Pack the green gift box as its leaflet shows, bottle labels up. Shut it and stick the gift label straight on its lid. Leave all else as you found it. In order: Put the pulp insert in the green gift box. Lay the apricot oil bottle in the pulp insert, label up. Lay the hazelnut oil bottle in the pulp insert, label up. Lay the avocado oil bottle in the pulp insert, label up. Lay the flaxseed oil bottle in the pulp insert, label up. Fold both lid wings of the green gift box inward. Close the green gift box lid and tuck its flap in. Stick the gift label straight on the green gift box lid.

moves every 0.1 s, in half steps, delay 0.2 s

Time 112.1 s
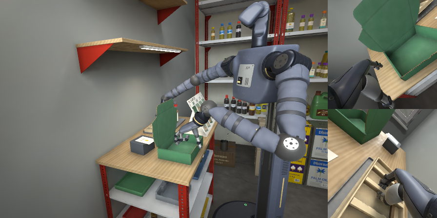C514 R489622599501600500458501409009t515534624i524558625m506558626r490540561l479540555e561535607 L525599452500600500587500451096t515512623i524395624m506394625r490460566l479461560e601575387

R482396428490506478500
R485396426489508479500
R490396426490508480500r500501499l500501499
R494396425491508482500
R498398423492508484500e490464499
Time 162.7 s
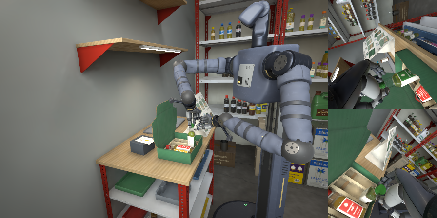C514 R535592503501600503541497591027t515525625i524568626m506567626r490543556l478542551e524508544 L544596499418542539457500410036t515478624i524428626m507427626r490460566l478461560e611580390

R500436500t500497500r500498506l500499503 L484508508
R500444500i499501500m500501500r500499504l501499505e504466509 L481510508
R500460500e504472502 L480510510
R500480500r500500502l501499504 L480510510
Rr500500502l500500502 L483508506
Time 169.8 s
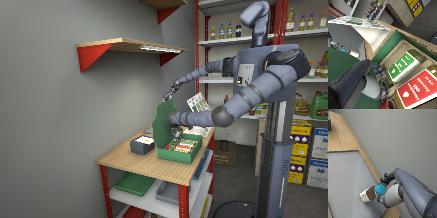C514 R502593641500600501400500491022t515528624i524565625m506565625r490540561l479540555e595513625 L513623514478597510457500410032t515477625i524429626m506430625r490459565l478461559e559559430

Rt502516496i499491498r500501497l500501498 L508466495e491486479
R499490498m500493497l500501498 L511470495503502501500
R499472498i499491497 L513474494507506503500
R504460488499490503500t502518495i498490497m500492497r499501499l500501499 L522476493513510508500
R511460469502474506500t502519494m500491497l500501499 L533478488520516516500
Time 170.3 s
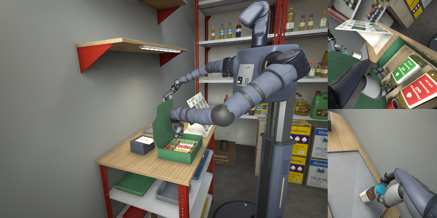C514 R501592641500600501400501491022t515528624i524565626m506565625r490541557l479541552e595513625 L515616513477597512456501410032t515477625i524429626m506430625r490460566l479461560e558556425

R517468449503456508500r499501499 L545478485525522520500
R518478429504440509500r500502499e523516499 L548476483527522523500
R518488421503430508500 L550474484528522525500
R515492424502426506500 L552476485529522526500
R514494426501426502500 L552476485527520528500
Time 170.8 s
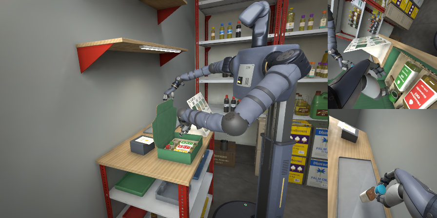C514 R505584629494600502411495455022t516528624i524565625m506565625r490543556l478542551e602515625 L525609511465587535441509420032t515477625i524429626m506430625r490460566l479461560e564560411

R511492429501426502500 L554474484526518529500
R511490429501426502500 L557472482525516531500e552516447
R510490431501426502500 L558472483526514533500e556514450
R511488433504426502500 L555474486522514531500
R511486436507426500500 L547478488519510526500
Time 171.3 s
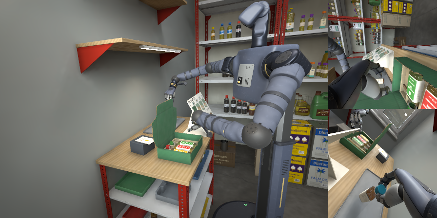C514 R508582609490600498462495408022t516528624i524565626m506565625r490543556l478542551e595514625 L539600508452562561425507434032t515477625i524429626m506430625r490460566l479461560e578567396

R512484437509428499500 L537484490516508521500
R513482439511428498500 L524490494509504513500
R514482441512428497500 L512494497504502507500
R515482442511428495500
R518482443510428493500
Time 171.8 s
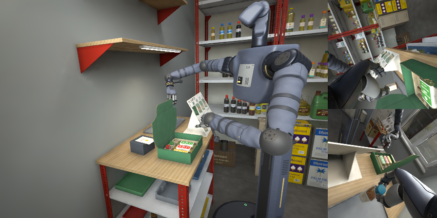C514 R512578592491600500530503405022t516528624i524565626m506565625r490543556l478542551e582509622 L549595506446543572420500440032t515477625i524429626m506430625r490460566l479461560e590569387

R520480442510428493500 L500500500500500500500
R521480441508428495500
R524482441507428493500
R526484440505428492500e448476467
R527486439505428492500
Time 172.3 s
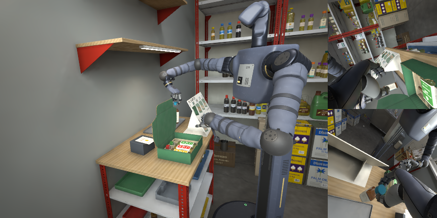C514 R518573577494600504584507446022t516528624i524565626m506565625r490543556l478542551e568505616 L549595506446542573420500440032t515477625i524429626m506430625r490460566l479461560e590570387

R528486437503428493500
R531490434501428494500
R533494433499428496500e455482460
R535496432498428494500e452472452
R534496430499428496500e450474444
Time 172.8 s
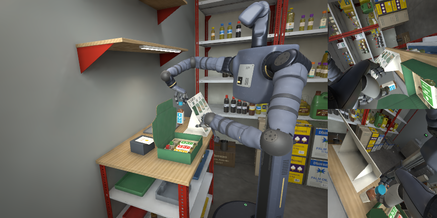C514 R526570560496600504599503513022t516528624i524565626m506565625r490543556l478542551e555501606 L549595506446542573420500440032t515477625i524429626m506430625r490460566l479461560e590570387

R533498426498428497500
R532500424498428497500
R529500424499428496500
R526502423498428497500e449490414
R525504422498428497500e453490409
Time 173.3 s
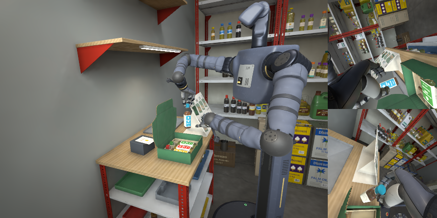C514 R535570540498600502568500574022t516528624i524565626m506565625r490543556l478542551e541496590 L549595506446542573420500440032t515477625i524429626m506430625r490460566l479461560e590570387

R521504422498428497500e460494405
R519506426498430497500e468498406
R514520441499446498500
R507544467497470499500
R501554487497490499500
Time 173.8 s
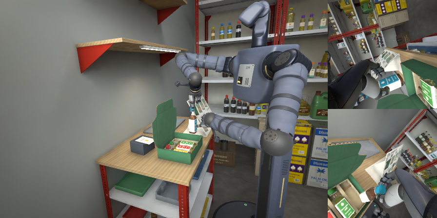C514 R541572519500600500507500600022t516528624i524565626m506565625r490543556l478542551e529494565 L549595505446542573420500440032t515477625i524429626m506430625r490460566l479461560e590570387

R500550500500498500500
R501534502
R502514499
hold
hold
